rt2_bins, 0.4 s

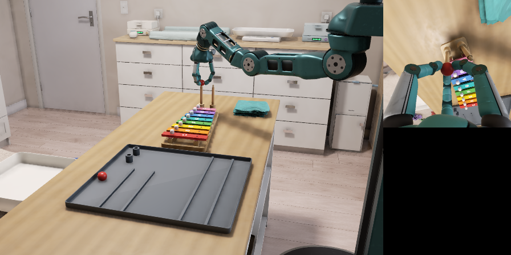R 635 -342 940, 0 0 -100, -65 76 -1, 21, tips 0 -19 151, 17 10 152, -16 9 151. Base. Camera 186 1297 1366, 27 -89 -35, -96 -29 0

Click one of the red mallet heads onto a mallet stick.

0 128 128 124 128 128 128 195 128 128 128 128 128 128 128 128 128 128 128 128
